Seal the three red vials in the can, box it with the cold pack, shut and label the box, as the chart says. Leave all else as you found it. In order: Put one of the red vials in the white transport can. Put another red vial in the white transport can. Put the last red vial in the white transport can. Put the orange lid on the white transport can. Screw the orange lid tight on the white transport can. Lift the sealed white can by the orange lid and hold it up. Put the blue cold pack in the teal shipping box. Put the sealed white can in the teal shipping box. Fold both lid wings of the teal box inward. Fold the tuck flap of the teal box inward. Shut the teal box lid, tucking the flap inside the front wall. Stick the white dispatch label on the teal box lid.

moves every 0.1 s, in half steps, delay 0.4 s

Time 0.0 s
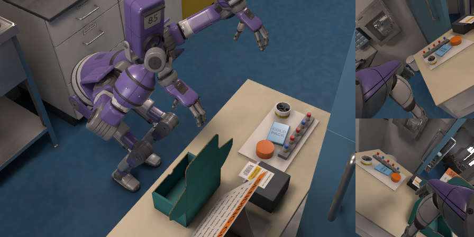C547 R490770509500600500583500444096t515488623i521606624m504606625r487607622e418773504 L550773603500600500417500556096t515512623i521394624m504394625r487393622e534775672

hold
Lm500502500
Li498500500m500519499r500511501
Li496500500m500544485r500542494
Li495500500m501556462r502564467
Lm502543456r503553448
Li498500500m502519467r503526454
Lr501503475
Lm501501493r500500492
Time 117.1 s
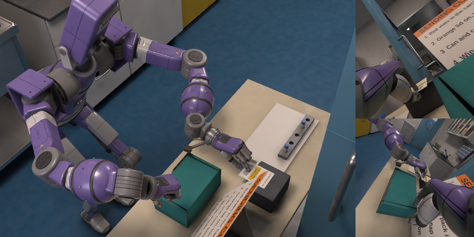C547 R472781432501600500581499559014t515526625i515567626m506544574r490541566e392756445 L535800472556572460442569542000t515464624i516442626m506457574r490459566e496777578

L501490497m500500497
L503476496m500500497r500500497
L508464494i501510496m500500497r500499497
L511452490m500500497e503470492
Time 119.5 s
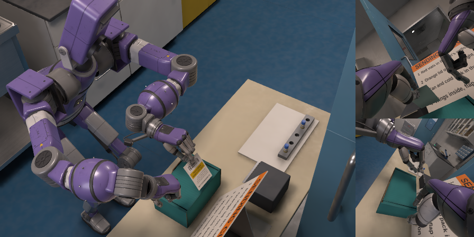C547 R472781432501600500581499559014t515526625i515567626m506544574r490541566e392755445 L488774459557571459437570533000t515459623i517448624m507455563r490457556e485763551

L500502500
L502514499
R504500503 L500526500500502500500
R520504515 L495532504
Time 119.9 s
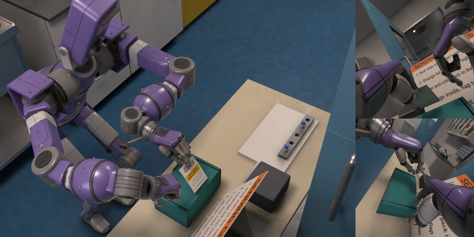C547 R472781432501600500581499559014t515526625i515567626m506544574r490541566e392755445 L487773459557571459437570532000t516459623i517448624m507455563r490457556e485763550

R538508528 L486532509
R551512542 L482534513
R560514551 L478534515
R555514551 L482532513e498512501
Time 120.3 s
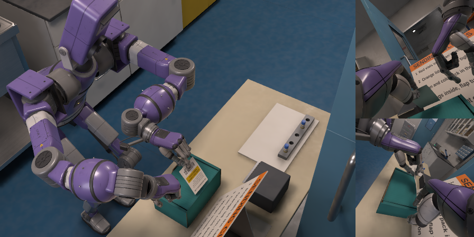C547 R474781433501600500581499559014t515526625i515567626m506544574r490541566e393755445 L487778459557571458437570533000t516459623i517448624m507455563r490457556e485766551

R549516552 L484534512
R540516547 L486530509
R535518545 L490526507
R527514538 L495514503
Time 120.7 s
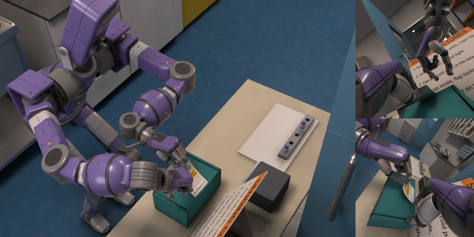C547 R484784441500600500581499559014t515526625i515567626m506544574r490541566e402756449 L483784461557571458437570533000t516459623i517448624m507455563r490457556e485770551

R517510525
R508504512 L500500500
hold
hold
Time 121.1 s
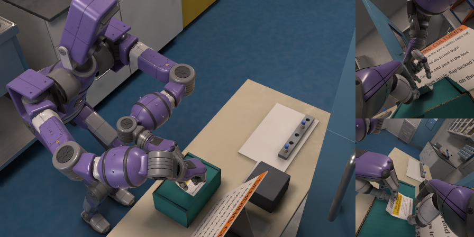C547 R492787452500600500581499559014t515526625i515567626m506544574r490541566e407758452 L481790463557571458437570533000t516459623i517448624m507455563r490457556e484773551

hold
R490506507e486496489 L500500500500498500500t503494498
R482514513e472504483
R481518511 L500500500500498500500
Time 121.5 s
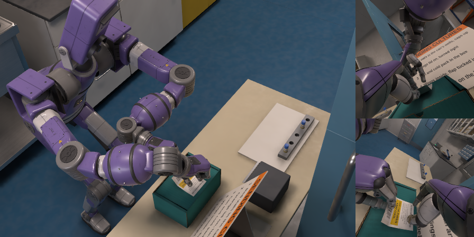C547 R494788454501600500581499559014t515526625i515567626m506544574r490541566e407759453 L481790463557571458437570533000t516459623i517448624m507455563r490457556e484773551

R488522508
R495522504 L498502501
R498518501 L497504504
R498516501 L496504502
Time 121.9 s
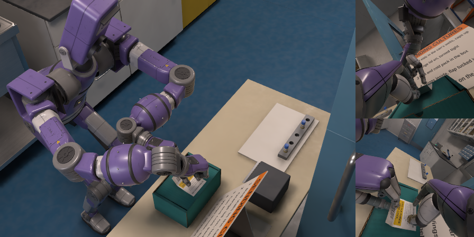C547 R492790456501600500581499559014t515526625i515567626m506544574r490541566e403759450 L481790463557571459437570532000t516459623i517448624m507455563r490457556e484773551

R499518498 L496504502t501495499i500504499
R499518498 L498502501t500498500i500501500
R499520498 Lt500501500i500499500
L500496500i500499500
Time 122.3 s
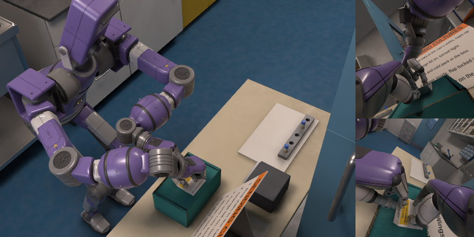C547 R491793457501600500581499559014t515526625i515567625m506544574r490541566e402761449 L481791464558571459436570532000t517460623i517448624m507455563r490457556e484774551

L500494500t500502499i500498499
Rt499500500 L500492500t501501499i500497500
L498492501t501501499i500496500
L496490502
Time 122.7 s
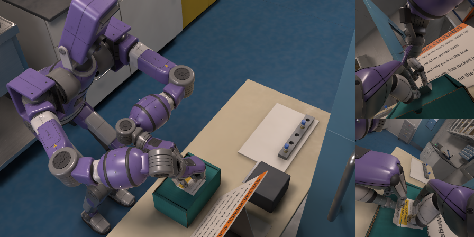C547 R491793457501600500581499559014t515526625i515567625m506544574r490541566e401762449 L480791464558571459437570532000t516461624i517448624m507455563r490457556e484774551

Ri499501500 L496490502
L496490502
Lt501496498
L496492500
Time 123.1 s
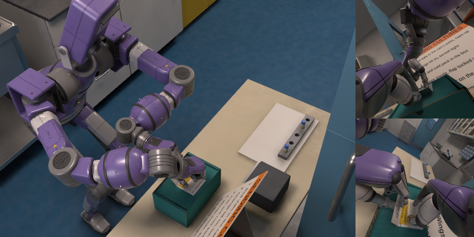C547 R491793457501600501581499559014t515526624i515567625m506544574r490541566e401762449 L481790464558571459436570532002t516467624i517444624m507455563r490457556e484773551

Ri500502501 L496492500t500495498
L496492502t500494498
L496492502
Lt501493498
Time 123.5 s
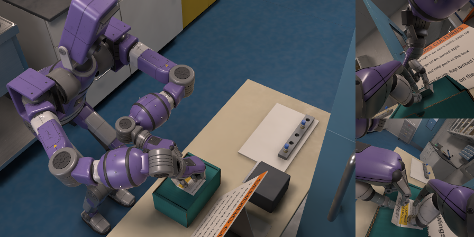C547 R490793457501600500581499559014t515526624i515567625m506544574r490541566e401762449 L480790464558571459437570532003t517467624i517443624m507455563r490457556e484773551

hold
hold
Rt499501500i500503500 Lt500494498
Lt500496498
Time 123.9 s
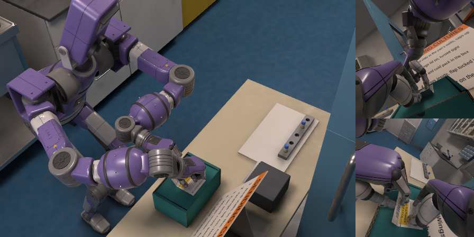C547 R491793457502600501581498559014t515526624i515567625m506544574r490541566e401762449 L480789464558571459437570532002t517466623i517443624m507455563r490457556e484773551

Lt499504501i499497501m500499503r500502504
Lt499507502i499496501m500501504r500501505
R502518499 Lt498507503m500501508r500501506
Lt498506502r500501505
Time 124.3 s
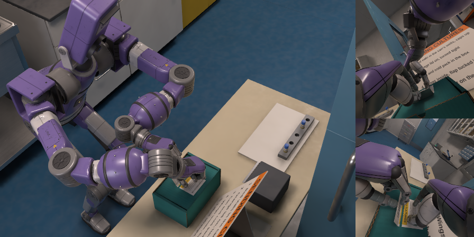C547 R490794457502600501581498559014t515527624i515567625m506544574r490541566e401762449 L480788464558571459437570532000t517460622i517443624m507455563r490457556e484773551

Rt499500500 Li499499500m500500505
Ri499502501 Lt499502501
Rt499499500
Ri499502501 L502502499
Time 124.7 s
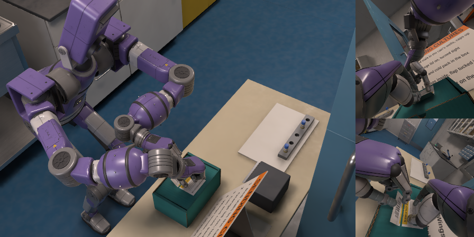C547 R490794457501600500581499559014t515527624i515568625m506544574r490541566e401762449 L479788464558571459437570532004t516467624i516439625m507456569r490459561e484772551

hold
Rt499500500 L502500499t499498499
Lt499497499
L502500499
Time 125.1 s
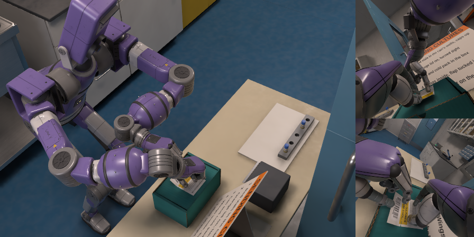C547 R490794457501600500581499559014t515526624i515567625m506544574r490541566e401762449 L479788464557571459436570532008t515471625i515439625m507456572r490460564e484773551

hold
hold
Ri500504501
Lt501500500
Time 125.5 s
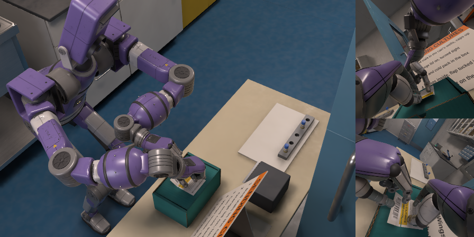C547 R490793457502600501581498559014t515526624i515566625m506544574r490541566e401762449 L479788465558571459436570532006t515469624i515439625m507456572r490460564e484772551

hold
Rt499501500 L503502496
hold
hold
L502502499
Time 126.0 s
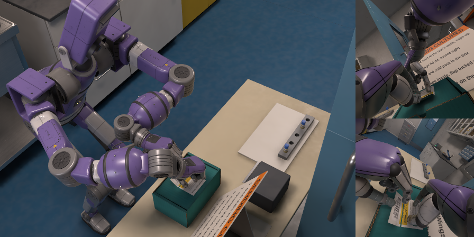C547 R491793457502600501581498559014t515526624i515567625m506544574r490541566e401762449 L479788465558571459437570532005t515468624i515439625m507456572r490460564e484772551

hold
Ri500504501 L502500499
hold
hold
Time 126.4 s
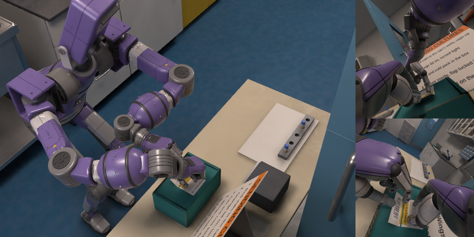C547 R490793457502600501581498559014t515526624i515567625m506544574r490541566e401762449 L479788464558571459437570532005t515468624i515439625m507456572r490460564e484772551

Ri499505501 L502500499m500500501r500500501
Li500499500m500500502r500500502
Lt500501500
L498502501e502490499
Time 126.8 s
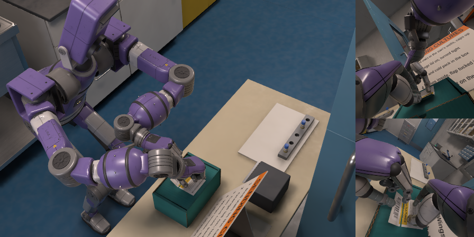C547 R491793457502600501581498559014t515526624i515567625m506544574r490541566e401762449 L479788464558571459437570532006t515468624i515439625m507456572r490460564e484772551

L488502508e502492499
L477502518
L464504526
L456510532502500499500
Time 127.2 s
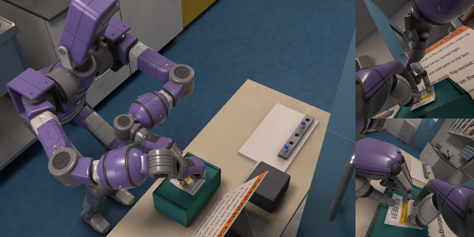C547 R490793457502600501581498559014t515526624i515567625m506544574r490541566e401762449 L479788465558571459437570532006t515468624i516438625m507456574r490460566e484772551

L457520531505506497500
L465532528512512497500e502506504
R502512499 L484546517519520493500e513498518
R502506499 L500556504524526491500
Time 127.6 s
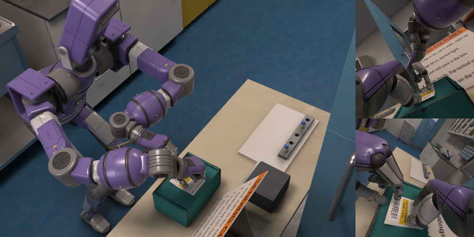C547 R490793457502600501581498559014t515526624i515567625m506544574r490541566e401762449 L473788469558571459437570532007t515469624i516438625m507456574r490460566e483773550

R504500498t499500501 L509556500523526491500
R507494497t500499500i499505500 L508550498521524492500
R519494489 L511532495513516496500
R528496480i500498499 L515512490505508497500
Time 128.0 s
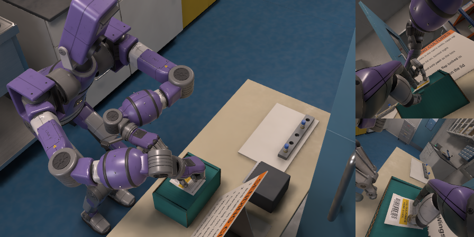C547 R490793457501600501581498559014t514527624i515567626m506544574r490541566e401762449 L467796474556572460444569546007t515469624i516438625m507456574r490460566e486774553

R524506484t501500500i501496500 L512504492
R510512493 L505502497e503492501
R501514497
R499516498i500498500 Li500499501
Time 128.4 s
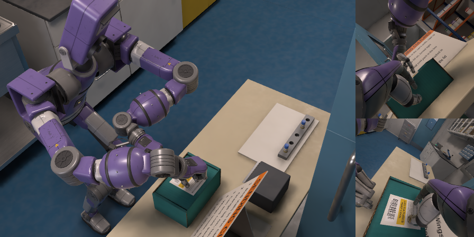C547 R493793455501600501581499559017t514526624i514572626m506544574r490541566e406760452 L469804473554574461455565561007t515469624i516438625m507456574r490460566e488774558

R493516503
R482516509
R473518517
R466518521e460508477 Li499499500
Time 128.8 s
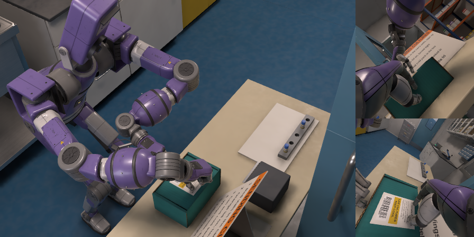C547 R495793454502600501581498559015t515526624i515568626m506544574r490541566e408761453 L470805473554574460456565562007t515469624i516438625m507456574r490460566e489773558

R461516525i500498499
R459516526
R460516528
R462516527t503498501
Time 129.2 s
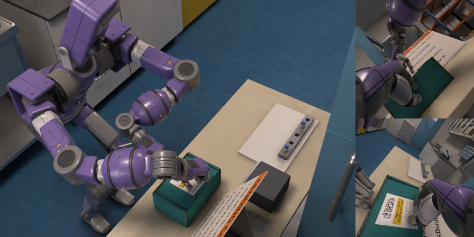C547 R491793457502600500581498558014t514527624i515568626m506544574r490541566e401762449 L470805473554574460456565562007t515469624i516438626m507456574r490460566e489773558

R467514523i500499501
R473512517t501499500i500500501
R482508513
R489498505t502495500i500502500 L499500503t500503500i499496500
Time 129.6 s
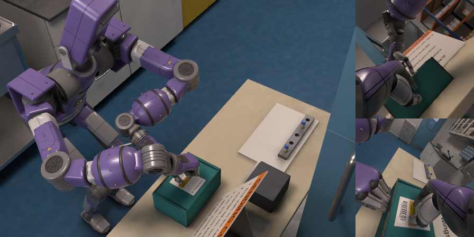C547 R484794462502600500581498559013t514527624i515566624m506544574r490541566e393763445 L470805473554574460456565562007t515469624i515438625m507456574r490460566e489773558

R493476499t501490500i501509500 L490494516501498502500t500508500i499489500
R490450494t500487500i501515500e497470499 L483482535501496506500t500513500i500485500
R472440478t499488500i500514500 L498462547502492513500t500512500
R452440461i499508500 L522446556501486517500i500494500
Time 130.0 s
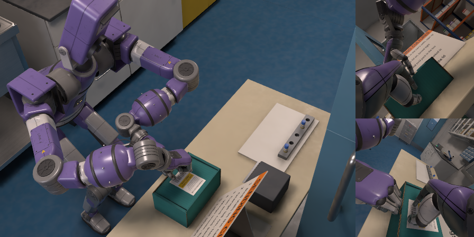C547 R480794465501600500581499559014t515527624i515566625m506544574r490541566e390764444 L470805473554574460456565562007t515469624i515438625m507456574r490460566e489773558

R443444450t500497500 L537438558501484520500e522472547
R439446447 L537438558501484520500e524468551
R440448449 L535440554500484518500e520470546
R447454454 L529448546501486515500
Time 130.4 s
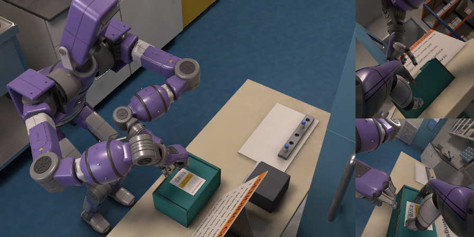C547 R475784461501600500581499559034t515514624i516581625m506544574r490541566e386758443 L469799481551578463449562560026t515481624i515423625m507456574r490460566e491771563

R462466467 L523462533501490511500
R476478478 L515476522502494508500
R488490488 L508488512
hold
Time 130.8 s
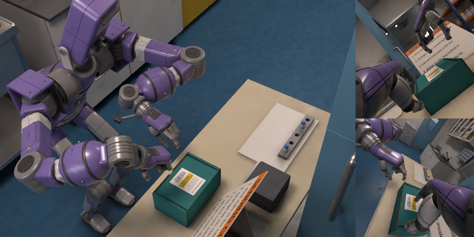C547 R463772451501600500581499559036t515512624i515582625m506544574r490541566e378755441 L476786493543584468435554553029t515483624i515423625m507456574r490460566e496765573

hold
hold
hold
hold
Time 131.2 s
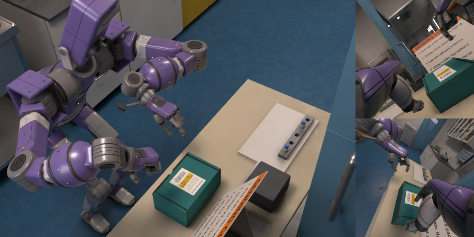C547 R458768446501600500581499559036t515512624i515582625m506544574r490541566e376754441 L479782497540587470430550551029t515483624i515423625m507456574r490460566e497764576

hold
hold
hold
hold
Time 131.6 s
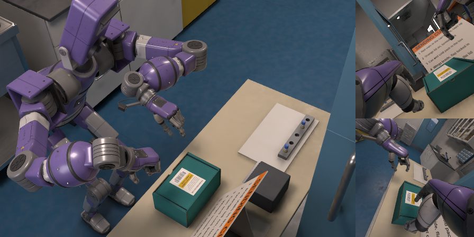C547 R458769446501600500581499559036t515512624i515582625m506544574r490541566e376754441 L479782497540587471430550551029t515483624i515423625m507456574r490460566e497764576

hold
hold
hold
hold
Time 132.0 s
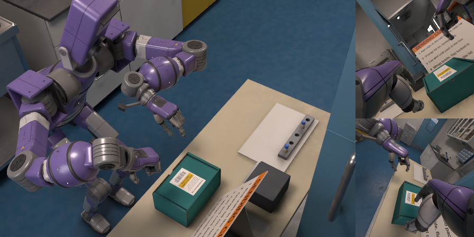C547 R458769446501600500581499559036t515512624i515582625m506544574r490541566e376754441 L479782497540587471430550551029t515483624i515423625m507456574r490460566e497764576

done
